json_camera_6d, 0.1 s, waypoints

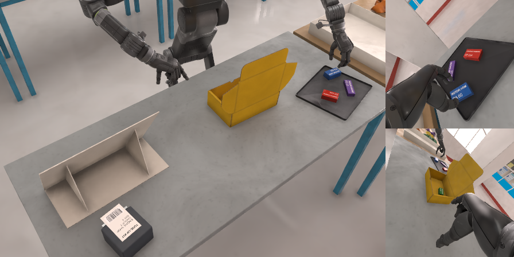R -81 -195 1446, 17 68 72, 99 -11 -13, 72, tips 15 -12 123, 16 106 124, 6 44 74, -10 40 67, -21 39 60. L 680 -318 1711, -1 69 73, -47 -64 60, 48, tips 15 -15 124, 24 -78 125, 6 -78 125, -10 -40 66, -21 -39 59. Base. Camera 1117, 1 -68 -73
{"right": {"position": [-0.081, -0.195, 1.446], "rotation": [0.004, -0.729, 0.685, 0.986, -0.113, -0.125], "gripper": 0.072, "thumb": [0.015, -0.012, 0.123], "index": [0.016, 0.106, 0.124], "middle": [0.006, 0.044, 0.074], "ring": [-0.010, 0.040, 0.067], "little": [-0.021, 0.039, 0.060]}, "left": {"position": [0.680, -0.318, 1.711], "rotation": [-0.882, 0.337, -0.328, -0.470, -0.644, 0.604], "gripper": 0.048, "thumb": [0.015, -0.015, 0.124], "index": [0.024, -0.078, 0.125], "middle": [0.006, -0.078, 0.125], "ring": [-0.010, -0.040, 0.066], "little": [-0.021, -0.039, 0.059]}, "base": [0.000, 0.000, 0.000]}

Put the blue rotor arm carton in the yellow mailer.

{"right": {"position": [-0.081, -0.195, 1.446], "rotation": [0.002, -0.728, 0.685, 0.986, -0.112, -0.122], "gripper": 0.071, "thumb": [0.015, -0.012, 0.123], "index": [0.016, 0.105, 0.124], "middle": [0.006, 0.043, 0.074], "ring": [-0.009, 0.040, 0.067], "little": [-0.021, 0.039, 0.060]}, "left": {"position": [0.681, -0.296, 1.732], "rotation": [-0.883, 0.337, -0.328, -0.470, -0.644, 0.604], "gripper": 0.061, "thumb": [0.015, -0.009, 0.124], "index": [0.024, -0.085, 0.125], "middle": [0.006, -0.085, 0.125], "ring": [-0.010, -0.040, 0.065], "little": [-0.021, -0.039, 0.059]}, "base": [0.000, -0.001, 0.000]}
